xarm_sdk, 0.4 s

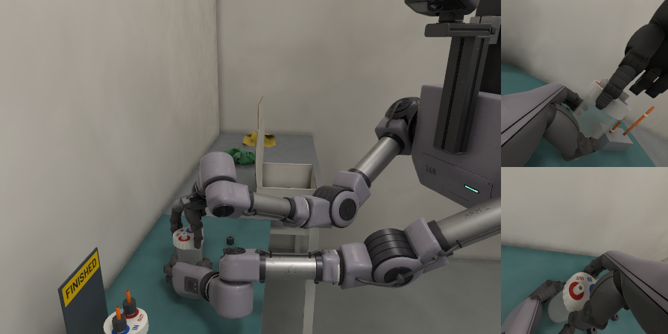R 667 -183 128, 1 -1 -100, 47 -88 1, 68, tips 15 9 124, 25 92 127, 5 91 125, -12 42 56, -28 40 51. L 660 -183 58, -20 -93 -30, -97 22 -4, 56, tips 17 -17 124, 24 -88 127, 5 -88 125, -14 -86 122, -36 -83 111. Base. Camera 732 624 594, -25 -91 -33, -96 27 0
right.set_servo_cartesian([666.6, -183.4, 128.2, 179.5, -0.2, 28.3])
right.set_gripper_position(605)
right.move_thumb(15.3, 8.6, 124.5)
right.move_index(24.6, 92.4, 127.3)
right.move_middle(5.0, 91.4, 125.3)
right.move_ring(-11.7, 42.3, 55.9)
right.move_little(-27.8, 40.3, 50.6)
left.set_servo_cartesian([660.1, -183.1, 57.9, -172.4, -72.4, -109.9])
left.set_gripper_position(496)
left.move_thumb(16.8, -16.9, 124.3)
left.move_index(24.2, -88.1, 127.4)
left.move_middle(5.0, -87.8, 125.3)
left.move_ring(-14.3, -85.8, 121.6)
left.move_little(-35.5, -82.7, 110.8)
base.move(0.0, 0.0, 0.0)

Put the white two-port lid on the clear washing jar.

right.set_servo_cartesian([665.7, -183.0, 117.7, 179.5, -0.2, 28.2])
right.set_gripper_position(473)
right.move_thumb(15.2, 22.4, 123.5)
right.move_index(24.9, 92.3, 127.3)
right.move_middle(5.0, 77.3, 123.2)
right.move_ring(-11.6, 42.3, 55.8)
right.move_little(-27.4, 39.5, 51.2)
left.set_servo_cartesian([657.5, -182.0, 50.9, -173.8, -72.2, -108.8])
left.set_gripper_position(366)
left.move_thumb(16.8, -71.0, 98.3)
left.move_index(24.2, -65.1, 126.4)
left.move_middle(5.0, -58.8, 118.5)
left.move_ring(-13.3, -75.8, 120.8)
left.move_little(-35.8, -85.5, 109.2)
base.move(0.0, 0.3, 0.0)
